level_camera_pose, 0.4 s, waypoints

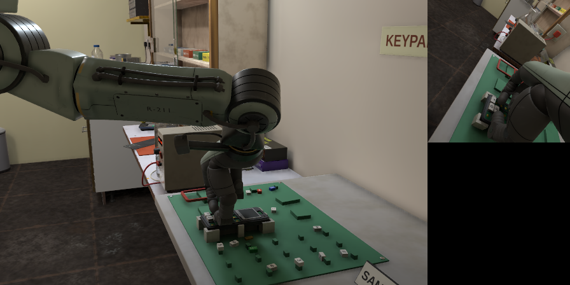R 7 315 667, -1 100 3, -21 -3 98, 6, tips 22 38 129, 24 74 130, 8 52 88, -13 49 78. Base. Camera 342, 0 26 97, 100 1 0
R502579417499600503479497598006t500500500i500500500m500500500r500500500 B500500500

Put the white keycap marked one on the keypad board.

R502577417499600503479497598006m499500502r500500501
